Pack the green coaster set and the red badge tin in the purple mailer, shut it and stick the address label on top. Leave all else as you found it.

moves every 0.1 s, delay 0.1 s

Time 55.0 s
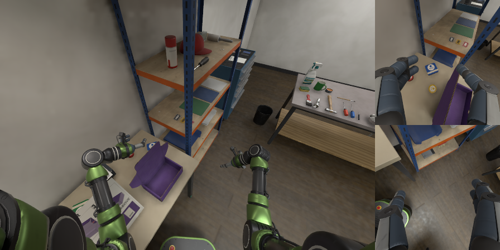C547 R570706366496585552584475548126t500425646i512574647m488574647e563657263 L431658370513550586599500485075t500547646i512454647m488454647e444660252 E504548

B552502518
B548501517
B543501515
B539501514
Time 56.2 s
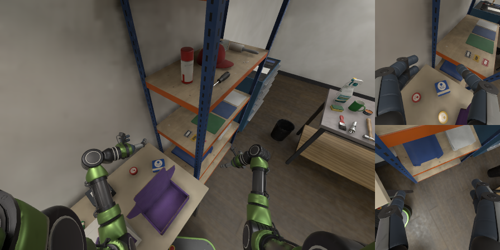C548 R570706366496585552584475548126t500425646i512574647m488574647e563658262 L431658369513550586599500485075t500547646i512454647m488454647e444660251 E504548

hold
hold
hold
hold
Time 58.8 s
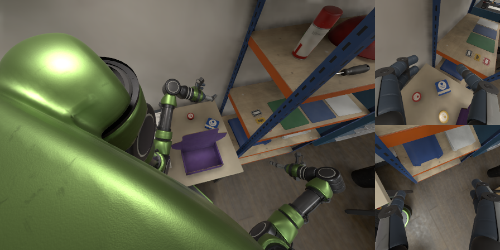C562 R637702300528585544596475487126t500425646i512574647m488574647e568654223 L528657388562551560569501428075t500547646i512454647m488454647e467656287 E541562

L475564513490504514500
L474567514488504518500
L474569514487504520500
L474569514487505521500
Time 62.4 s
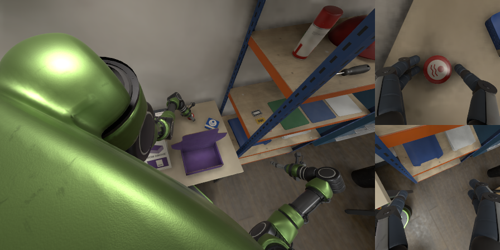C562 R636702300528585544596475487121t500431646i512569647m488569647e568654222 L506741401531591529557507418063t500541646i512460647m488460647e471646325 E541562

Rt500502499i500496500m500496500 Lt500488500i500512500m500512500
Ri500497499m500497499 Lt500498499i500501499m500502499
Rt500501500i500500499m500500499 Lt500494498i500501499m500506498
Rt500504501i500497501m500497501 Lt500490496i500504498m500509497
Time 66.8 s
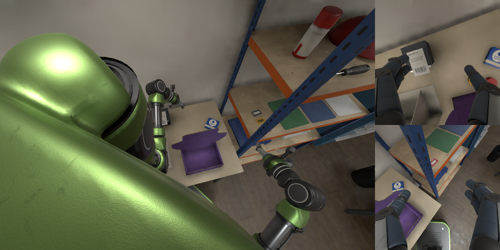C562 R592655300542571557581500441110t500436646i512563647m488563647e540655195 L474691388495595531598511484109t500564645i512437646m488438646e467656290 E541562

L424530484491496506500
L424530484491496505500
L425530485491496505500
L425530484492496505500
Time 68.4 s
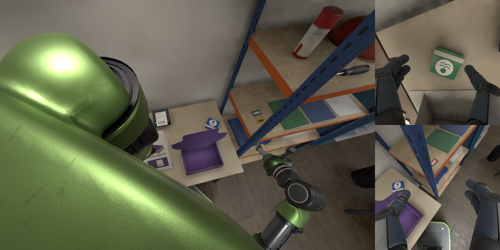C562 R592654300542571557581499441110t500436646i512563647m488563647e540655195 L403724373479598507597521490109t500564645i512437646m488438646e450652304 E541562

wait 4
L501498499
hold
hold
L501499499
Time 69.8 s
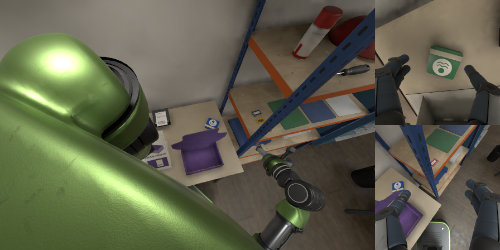C562 R592654300542571557581500441110t500436646i512563647m488563647e540655195 L404729371487599507598514483109t500564645i512437646m488438646e448652305 E541562

L503532487498509489500
L502527491499506493500
L502520494
L502514497500502498500
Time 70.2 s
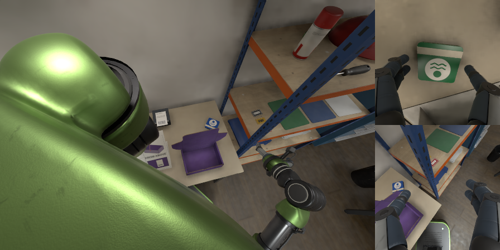C562 R592654300542571557581499441110t500436646i512563647m488563647e541655194 L405739367500600505596501473109t500564645i512437646m488438646e442648310 E541562

L501508498
hold
hold
hold
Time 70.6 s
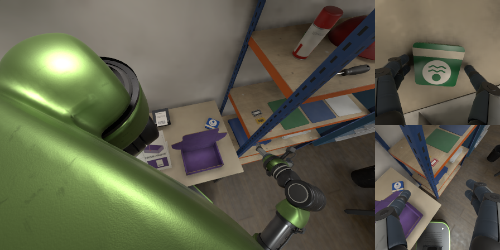C562 R592654300542571557581500441110t500436646i512563647m488563647e540655195 L405742367501600505596500472109t500564645i512437646m488438646e439647312 E541562

hold
Lt500495500i500505500m500505500
Lt500487500i500512500m500512500
Li500512500m500512500
Lt500488500i500512500m500512500
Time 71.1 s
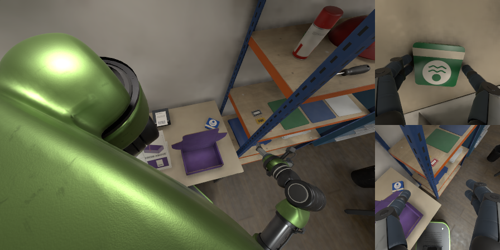C562 R592654300542571557581499441110t500436646i512563647m488563647e540655195 L405742367501600505596500472094t500556645i512445646m488445646e439647312 E541562

Lt500488500i500512500m500512500
Lt500495501i500503501m500503501
Lt500490501i500506501m500506501
Lt500485500i500510500m500510500
Li500511500m500511500
Li500512500m500512500
L500497499
L500491499
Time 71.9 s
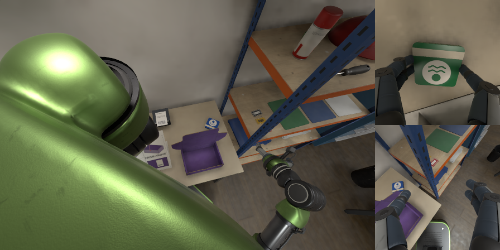C562 R592654300542571557581499441110t500436646i512563647m488563647e540655195 L405742367501600505596500472085t500551646i512449647m488449647e439647312 E541562

L501483500
L503473508502498501500
L507464517505495503500
L517455528508493504500
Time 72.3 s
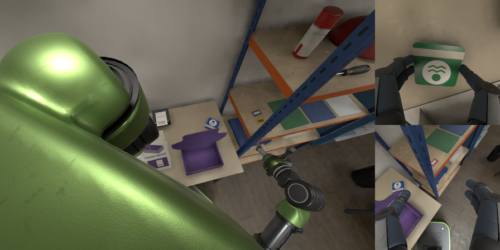C562 R592654300542571557581499441110t500436646i512563647m488563647e540655194 L406737368501600506596501472085t500551646i512449647m488449647e441648311 E541562

L530450534509491505500
L544448533509491504500
L556449528508492503500
L565452519507494502500
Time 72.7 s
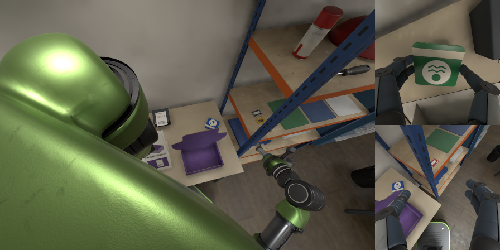C562 R592654300542571557581499441110t500436646i512563647m488563647e540655195 L414723378495599514598508482085t500551646i512449647m488449647e449652306 E541562

L570455511
L573457504505499500500
L574459499504501500500
L574459496504502499500
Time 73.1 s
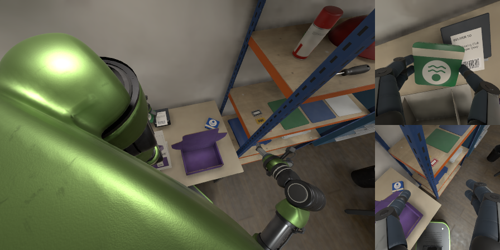C562 R592654300542571557581499441110t500436646i512563647m488563647e540655195 L438707383492598520598511486085t500551646i512449647m488449647e461655296 E541562

L573459495504504499500
L573457494505505499500
L572456494506507498500
L571455494507507498500
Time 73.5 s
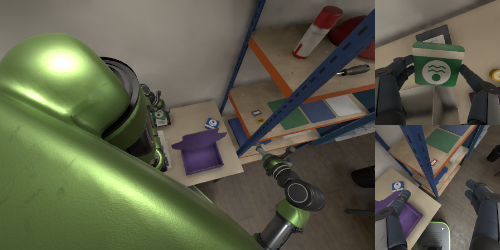C562 R592654300542571557581499441110t500436646i512563647m488563647e540655195 L458696382493597524598512483085t500551646i512449647m488449647e465656290 E541562

L570455493508508497500
L569454492509509496500
L569454490509510494500
L568453488509510493500
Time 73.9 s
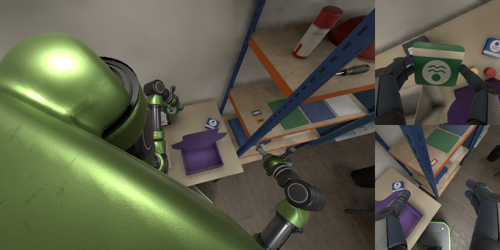C562 R592655300542571557581499441110t500436646i512563647m488563647e540655195 L480683381497594533596511476085t500551646i512449647m488449647e467656286 E541562

L567453486509511492500
L567453483508511491500
L565454480508512490500
L560457478507511490500
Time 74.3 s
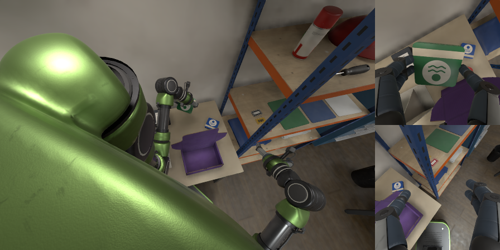C562 R592655300542571557581499441110t500436646i512563647m488563647e540655195 L501668377509591541594507466085t500551646i512449647m488449647e467656285 E541562

L552462478506510491500
L536473483504507493500
hold
hold
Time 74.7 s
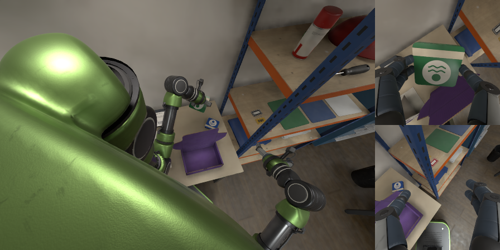C562 R592655300542571557581500441110t500436646i512563647m488563647e540655195 L517657372520587545590501457085t500551646i512449647m488449647e468656286 E541562

hold
hold
hold
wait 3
L499500498
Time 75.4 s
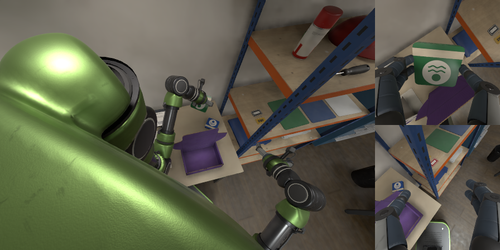C562 R592654300542571557581500441110t500436646i512563647m488563647e540655195 L518657371522587545590500456085t500551646i512449647m488449647e468656286 E541562

hold
hold
L499499499
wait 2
B500500502
B499498507
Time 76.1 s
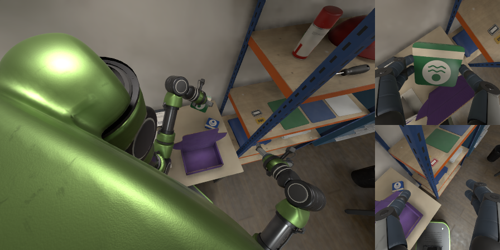C562 R592655300542571557581500441110t500436646i512563647m488563647e540655195 L518657371522587545590500456085t500551646i512449647m488449647e468656285 E541562

B498496516
B497494525
B496493533
B495491540
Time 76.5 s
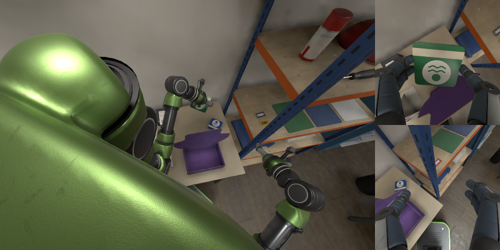C562 R592654300542571557581500441110t500436646i512563647m488563647e539655194 L518657371522587545590500456085t500551646i512449647m488449647e468656286 E541562

B494489548
B494487556
B493486563
B492485568
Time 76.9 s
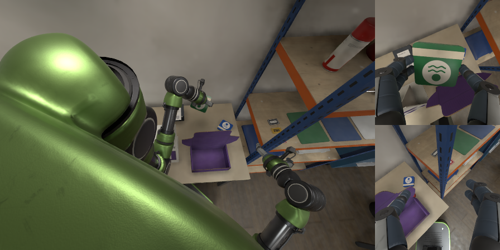C562 R592654300542571557581499441110t500436646i512563647m488563647e539655194 L518657371522587545590500456085t500551646i512449647m488449647e469656286 E541562

B492483573
B492482577
B491481582
B490481584
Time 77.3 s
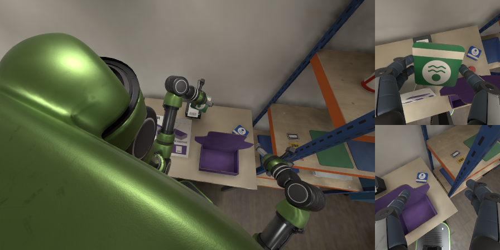C562 R592654300542571557581499441110t500436646i512563647m488563647e539655194 L518657371522587545590500456085t500551646i512449647m488449647e469656287 E541562

B490480586
B491480587
B491480588
B491480587
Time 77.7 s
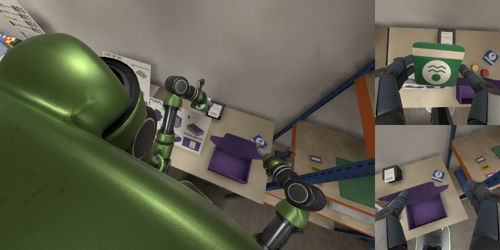C562 R592654300542571557581499441110t500436646i512563647m488563647e539655194 L518657371522587545590500456085t500551646i512449647m488449647e470656287 E541562

B491481585
B491481583
B491482580
B491482576
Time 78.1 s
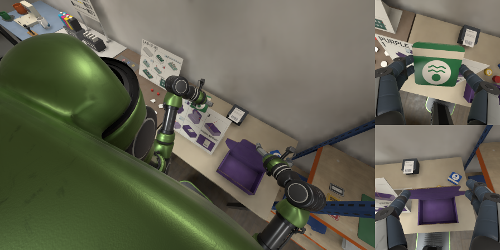C562 R592655300542571557581499441110t500436646i512563647m488563647e539655194 L518657371522587545590500456085t500551646i512449647m488449647e469656287 E541562

B492484571
B493485565
B494487559
B494488553
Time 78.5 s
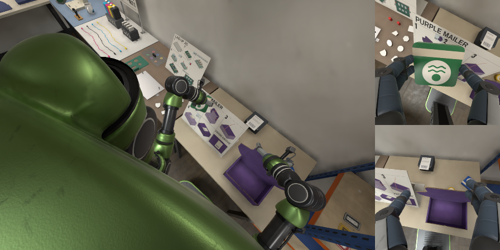C562 R592654300542571557581500441110t500436646i512563647m488563647e539655195 L518657371522587545590500456085t500551646i512449647m488449647e469656287 E541562

B494490546
B495492537
B497494529
B498495520
